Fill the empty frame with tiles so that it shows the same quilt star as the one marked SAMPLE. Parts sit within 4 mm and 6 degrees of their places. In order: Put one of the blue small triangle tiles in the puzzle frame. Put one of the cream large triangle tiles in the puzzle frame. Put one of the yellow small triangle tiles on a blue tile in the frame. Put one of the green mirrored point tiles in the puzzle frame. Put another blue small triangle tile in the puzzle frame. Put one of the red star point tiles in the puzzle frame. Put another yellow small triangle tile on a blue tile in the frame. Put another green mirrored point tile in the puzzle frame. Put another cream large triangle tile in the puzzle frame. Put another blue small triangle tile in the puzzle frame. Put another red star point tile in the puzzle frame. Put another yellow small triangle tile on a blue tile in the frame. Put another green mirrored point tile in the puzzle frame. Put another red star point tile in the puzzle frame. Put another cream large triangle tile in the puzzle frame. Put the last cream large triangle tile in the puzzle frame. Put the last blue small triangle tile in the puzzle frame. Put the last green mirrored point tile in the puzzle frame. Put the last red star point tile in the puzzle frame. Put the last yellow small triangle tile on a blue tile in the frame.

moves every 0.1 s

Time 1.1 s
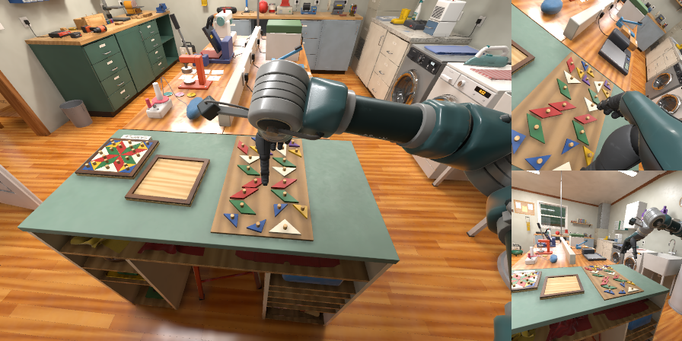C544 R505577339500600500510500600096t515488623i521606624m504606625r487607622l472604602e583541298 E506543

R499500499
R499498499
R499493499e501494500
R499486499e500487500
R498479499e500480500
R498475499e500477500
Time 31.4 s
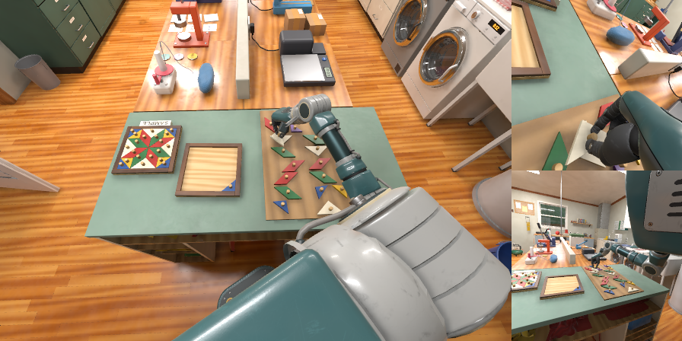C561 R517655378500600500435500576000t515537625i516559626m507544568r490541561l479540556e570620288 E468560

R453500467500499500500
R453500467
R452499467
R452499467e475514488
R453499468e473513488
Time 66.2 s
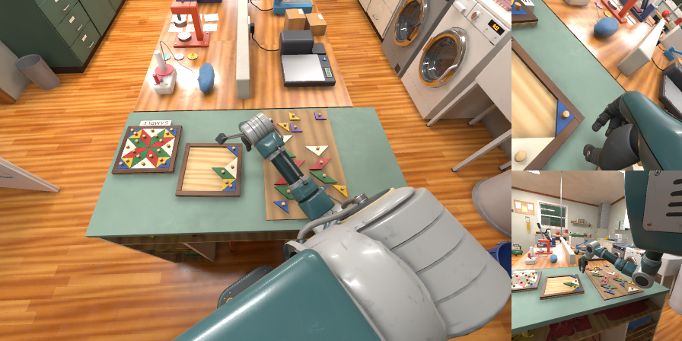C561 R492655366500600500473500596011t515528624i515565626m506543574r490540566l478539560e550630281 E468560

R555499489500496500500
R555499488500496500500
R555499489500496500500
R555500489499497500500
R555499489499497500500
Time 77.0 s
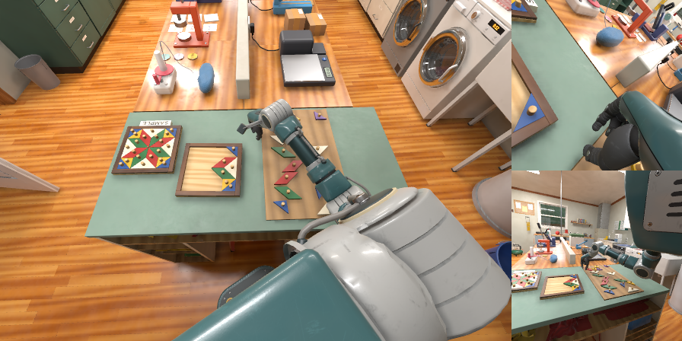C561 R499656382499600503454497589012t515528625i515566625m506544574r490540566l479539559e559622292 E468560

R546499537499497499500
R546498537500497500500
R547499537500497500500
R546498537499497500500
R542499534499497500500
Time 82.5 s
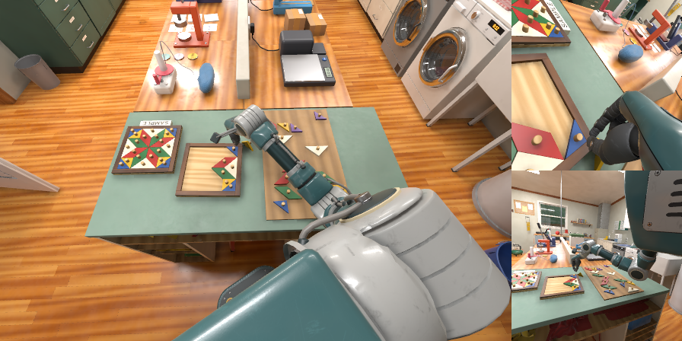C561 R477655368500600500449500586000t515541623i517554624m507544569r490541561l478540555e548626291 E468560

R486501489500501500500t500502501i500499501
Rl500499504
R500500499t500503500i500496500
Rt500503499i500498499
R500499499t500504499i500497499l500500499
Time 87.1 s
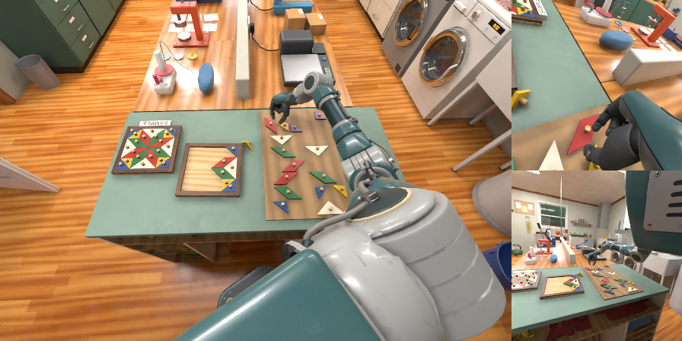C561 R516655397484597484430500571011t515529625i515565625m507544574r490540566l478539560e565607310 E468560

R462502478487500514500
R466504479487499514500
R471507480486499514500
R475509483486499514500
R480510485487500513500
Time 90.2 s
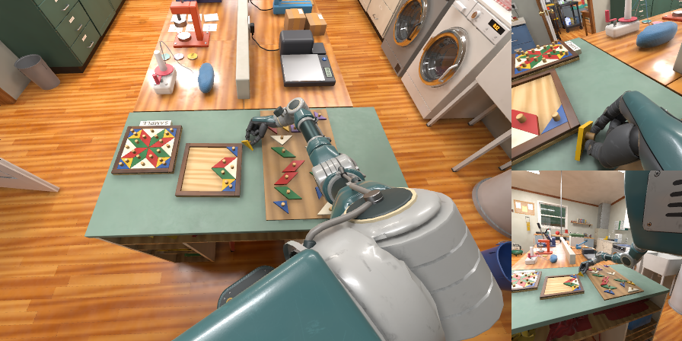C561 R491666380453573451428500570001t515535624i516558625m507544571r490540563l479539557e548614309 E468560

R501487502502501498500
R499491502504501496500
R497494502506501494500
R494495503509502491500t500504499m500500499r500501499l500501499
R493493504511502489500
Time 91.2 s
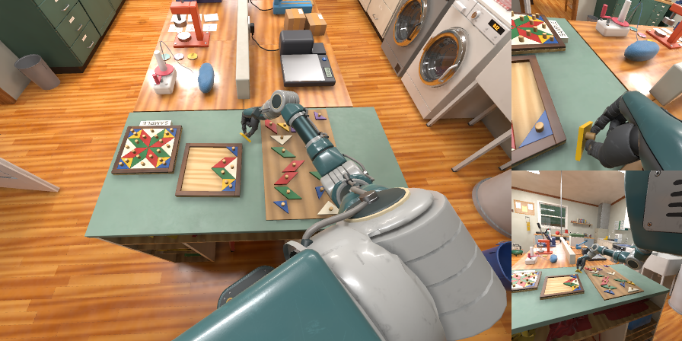C561 R488660385478596481433500575001t515535624i516559626m507544569r490541561l478540555e554616305 E468560

R492497502514503484500
R493498502514502484500
R493499501513502484500
R493499501513503484500
R493500501513503484500
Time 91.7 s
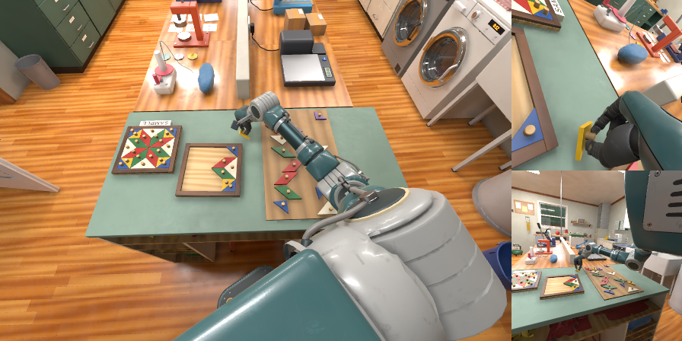C561 R486660388505600504437500578001t515535624i516559626m507544569r490541561l478540555e552618304 E468560

R494501501513503484500
R494502500513503483500
R495503499512503483500
R495504499512503483500
R496505499512503483500
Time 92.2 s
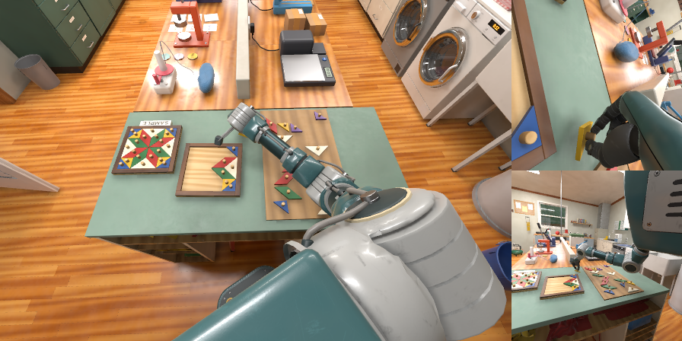C561 R484661389533591524441500581001t515535624i516559626m507544569r490541561l478540555e545620303 E468560

R496505499511502484500
R496505498510502485500
R498505499509502487500
R498504498507502490500
R499502498505501493500
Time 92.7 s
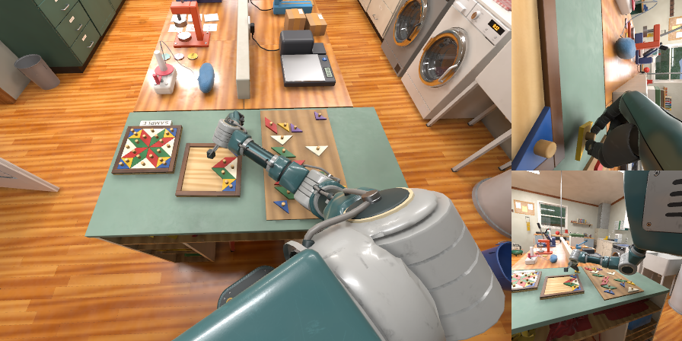C561 R484663390554576536445500583001t515535624i516559626m507544569r490541561l478540555e538622302 E468560

R499501498503500496500
hold
R500500499500500499500
hold
hold
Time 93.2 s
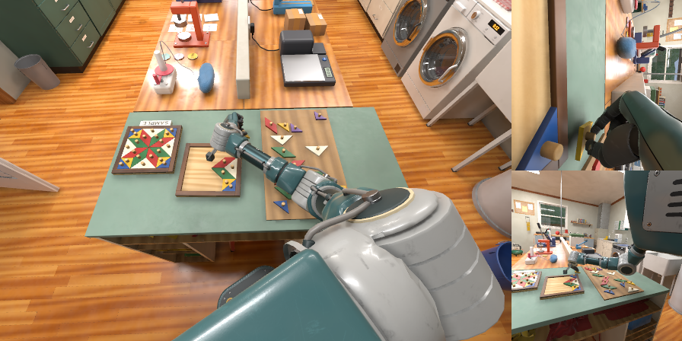C561 R484664390557573537445500583001t515535624i516559626m507544569r490541561l478540555e537622302 E468560

hold
R500501499
R500503499
R500503498
R499502498t500503499
Rt500501500i500499500
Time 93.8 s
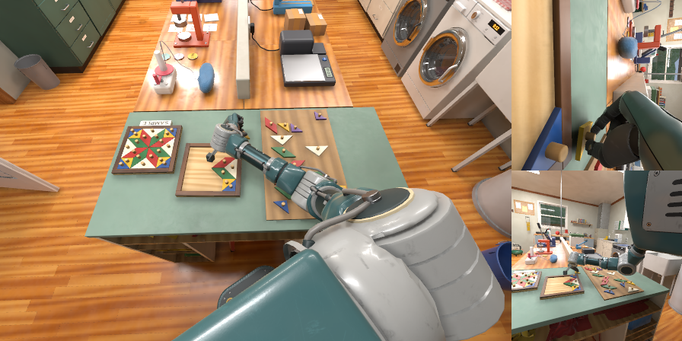C561 R484665390557573537445500583001t515535624i516559626m507544569r490541561l478540555e536622301 E468560

Rt500499500i500501500
R500499499t500499500i500502500
Rt500498500i500502500
Rt500497500i499503500
Rt500495500i499505500m500500501r500500501l500500501
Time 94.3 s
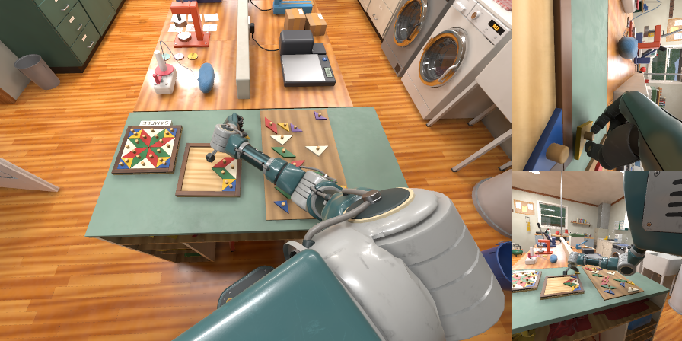C561 R484666390557573537445500583004t515533624i516561626m507544569r490541561l478540555e536622301 E468560

Rm500500502r500500502l500499502
Rt500497500m500499503l501499503
Rm500499503r500500502l501499503
Rm500500502r500500502l500500502
Rm499500502r500500502
Rr500500502l500500501
hold
R500497499r500499501
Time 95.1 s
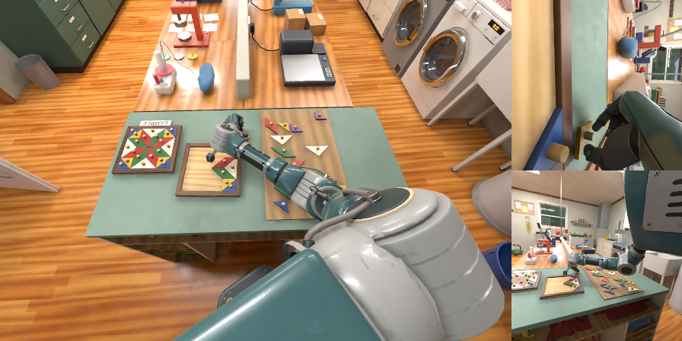C561 R484665390557573537445500583010t515529624i515566626m506543574r490541565l479539559e536622301 E468560

R500494499500500501500m500501501
R500491499
R500492499498500503500
R500495499496500506500
R501494499494499509500
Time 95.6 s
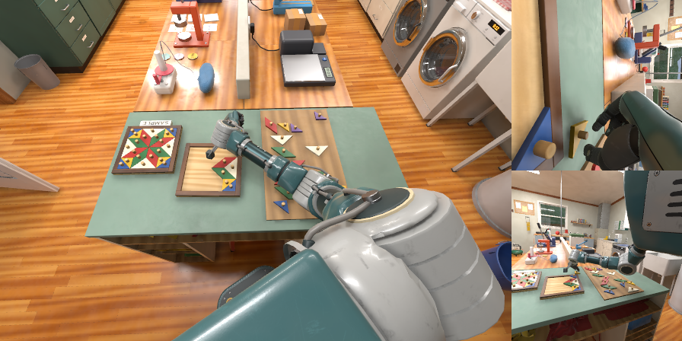C561 R484663390554577535445500583011t515529624i515566626m506544574r490540566l479539559e538622302 E468560

R502493499493499511500
R502490500492499513500
R503491500490499515500
R502492500489498516500
R502494500489498517500
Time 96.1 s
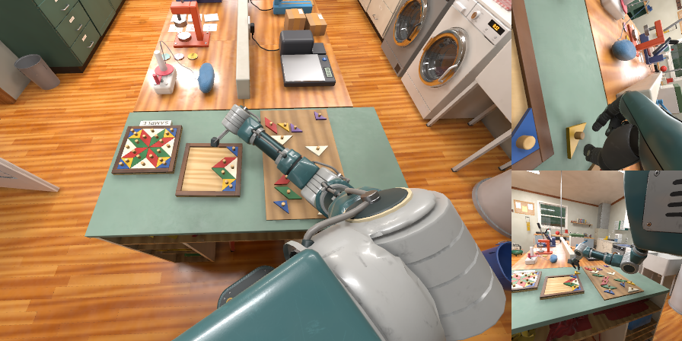C561 R484660390534591523443500582011t515529624i515566626m506544574r490540566l479539559e544620303 E468560

R503495501489498516500
R503497501489498516500
R503498501490499515500
R502498500491499513500
R501498499493499510500
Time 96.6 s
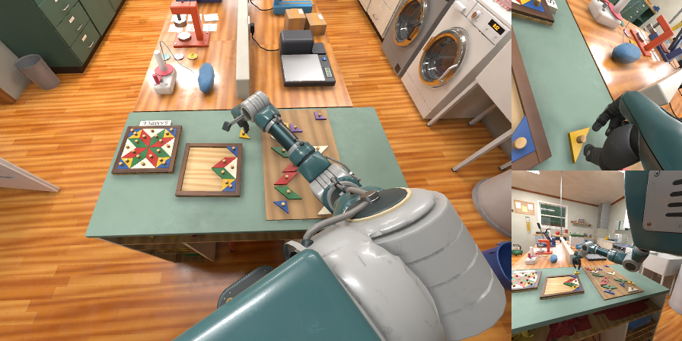C561 R484659390508599507440500580011t515529624i515566626m506544574r490540566l479539559e548618304 E468560

R501499499494499507500
R500500499496499505500
R500499500498500503500
hold
hold
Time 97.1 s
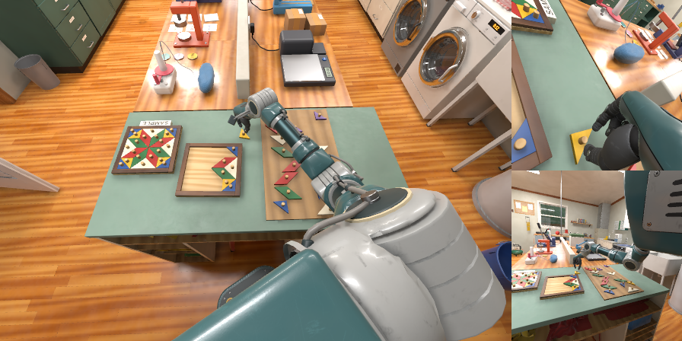C561 R484659390500600500440500580011t515529624i515566626m506544574r490540566l479539559e549618305 E468560

hold
R499505498
R499510498
R499514498
R499513498t500503500i500496500
R500511498t500505500i500494500
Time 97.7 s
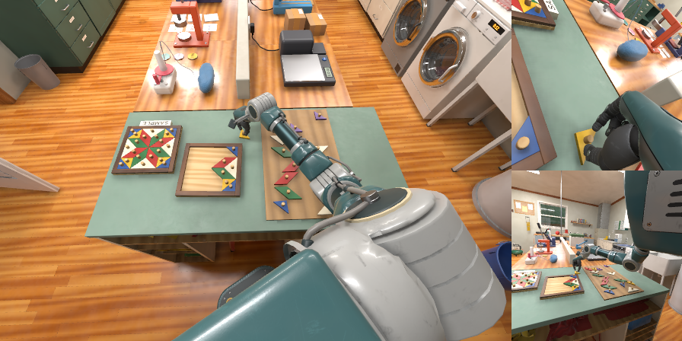C561 R484664390500600500440500580010t515529624i515565626m506544574r490540566l479539559e548618304 E468560

R500507498t500505500i501493500
Rt500505500i501493500
Rt500504500i501493500
R500499499t500502500i500496500
Rt501504499i501494498m500500499r500500499l500500499
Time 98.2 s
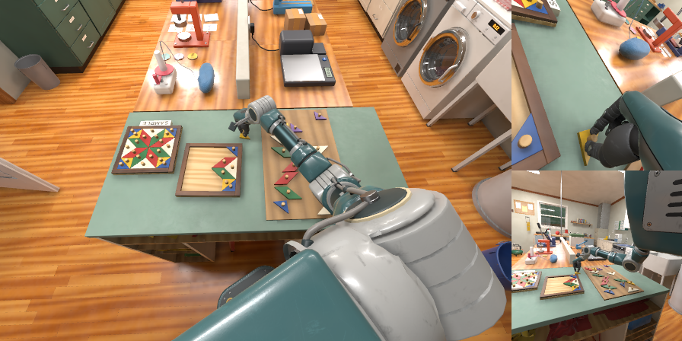C561 R484666390500600500440500580002t515534625i516558627m506544575r490540566l479539559e548619304 E468560

Rt501505498m500500497r500500498l500500498
Rt501508498i501493498r500500497l500500497
Rt500507498m500500497
R500499499m500500497r500501498l501501498
hold
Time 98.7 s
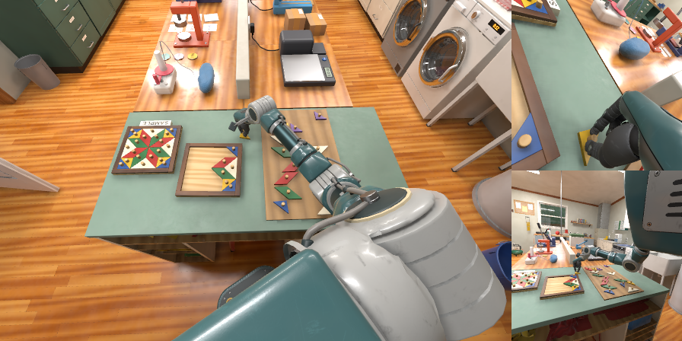C561 R484666390500600500440500580001t515535625i516557626m506544571r490540563l479540556e548619304 E468560

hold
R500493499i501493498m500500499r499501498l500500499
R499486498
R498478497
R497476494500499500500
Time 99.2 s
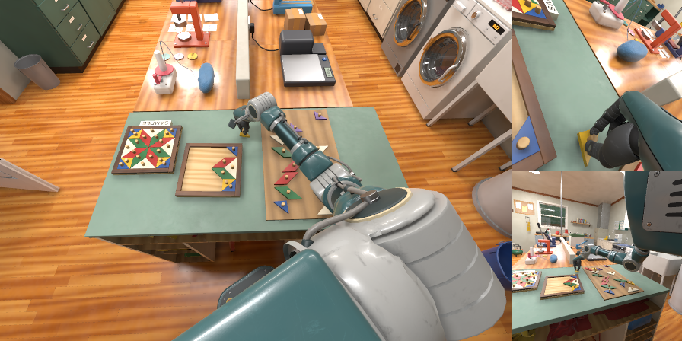C561 R484661390500600500440500580001t515535625i516557626m506544569r490541560l479540555e548618304 E468560

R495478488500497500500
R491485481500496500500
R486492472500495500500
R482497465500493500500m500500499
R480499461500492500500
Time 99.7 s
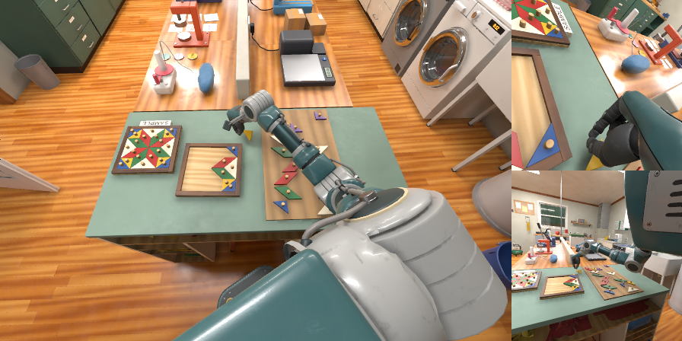C561 R479655379500600501434499575000t515539623i517552625m506544569r490541560l479540555e551620301 E468560

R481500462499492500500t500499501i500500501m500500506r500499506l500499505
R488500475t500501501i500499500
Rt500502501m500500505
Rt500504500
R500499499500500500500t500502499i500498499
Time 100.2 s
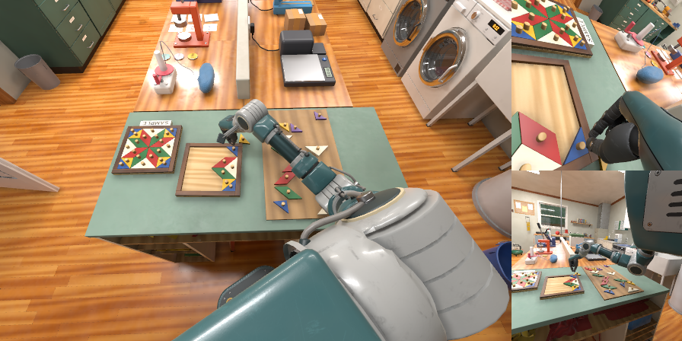C561 R474655370500600500429500570000t515539625i517552625m506544574r490540566l478539560e552622298 E468560

Rt501504498i501495498m500500499r500500499l501500499
R501499500t500501499i500498500
R504500504t500494500i499507501
R510499513500499500500t500489500i498513500m500500501r500500501
R516500521500497500500i498513499r500500501l500500501
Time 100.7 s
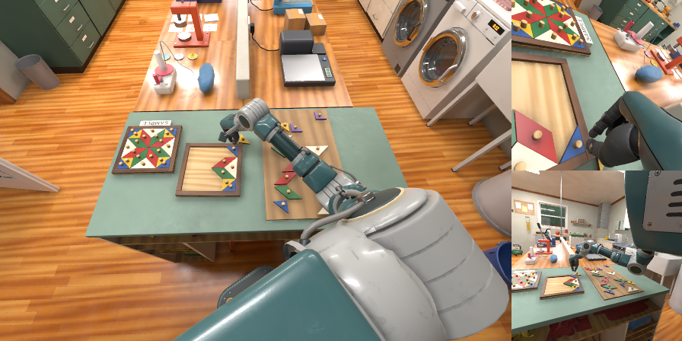C561 R476655372500600500428500570000t515535624i516556627m506544573r490540565l479539559e553621299 E468560

R519503526i499510499
R520507526500497500500i499505499
R515509519i500501500
R509508511
R503506503
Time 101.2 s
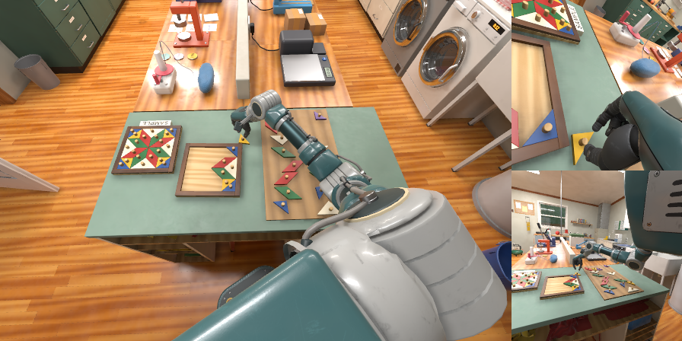C561 R483658383500600500426500567011t515529624i515565625m506544575r490540566l479539560e554617304 E468560

hold
hold
hold
R499505498
R499510498
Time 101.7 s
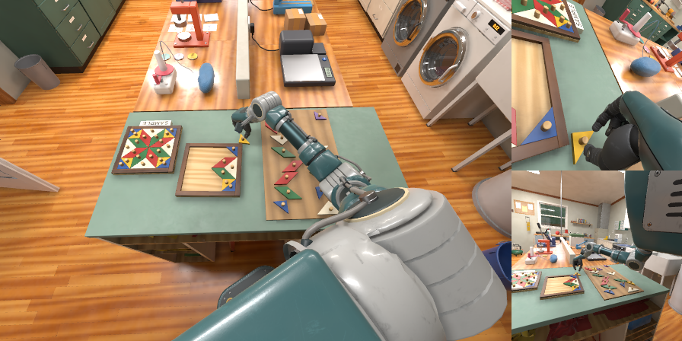C561 R484660383500600500426500567011t515529624i515565625m506544575r490540566l479539560e554617304 E468560

R499514497500499500500
R500513498t500502500i500498500
R500510498t500504500i500495500
R500506499
R499503499t500504500i500495500
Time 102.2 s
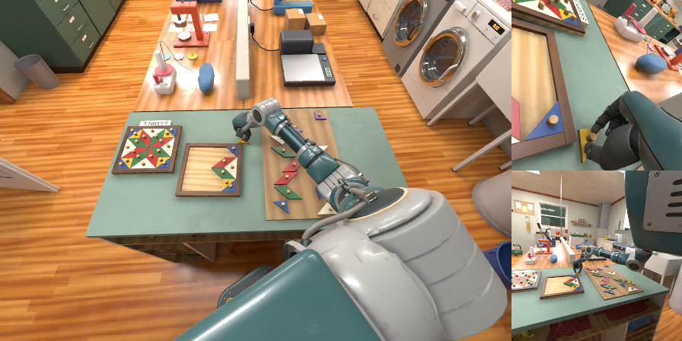C561 R484666383500600500425500566005t515532624i515561625m506544574r490540566l479539560e553618303 E468560

Rt500503500i501495500
Rt500503500i501495500
Rt500499500i501494500
R500499498t500503499i500496498m500500499r500500499l500500499
R500497498t500504499m500500497r500500497l500500497
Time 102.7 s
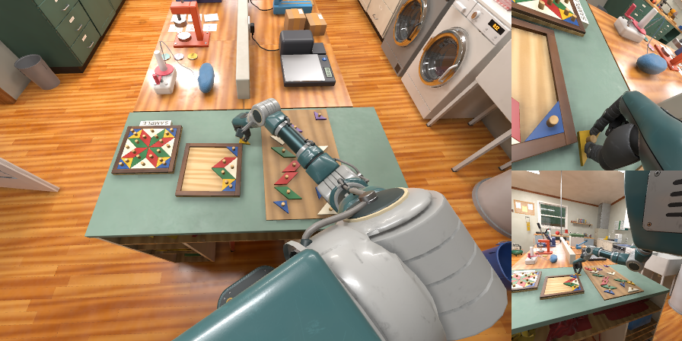C561 R484666383500600500425500566003t515532624i516556626m506544574r490540566l478539559e553618303 E468560

R500493498t501508498i501496498
R500488499t501507499m500500497r500500497l501500497
R500484499m500500497r500501497l501501498
R499482498t500505499m500500497
R498482497
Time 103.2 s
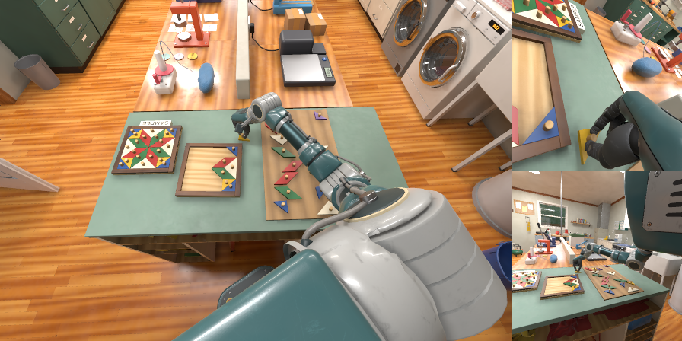C561 R483659383500600500425500566001t515534624i516557626m506544569r490541561l479540556e554617304 E468560

R496484493500499500500
R493486489500498500500
R488490482500497500500
R484495476500496500500
R481499471500495500500
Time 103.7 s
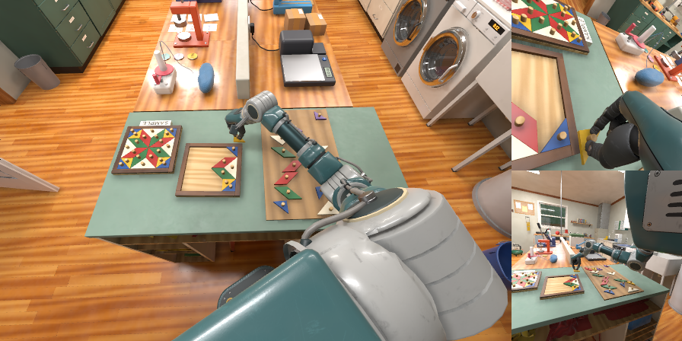C561 R478655375500600500422500563001t515534624i516557626m506544569r490541561l479540556e555618303 E468560

R481499471500494500500
R483500473500495500500
R486501478500496500500t502505499l500500499
R490504484500497500500
R494508490
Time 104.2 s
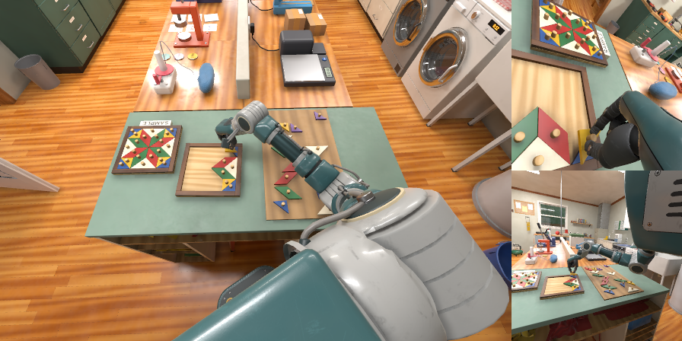C561 R472656365500600500418500557001t516534625i516557626m506544569r490541561l479540555e554620299 E468560

R496511494
R498511496
R499507498
hold
R500500499
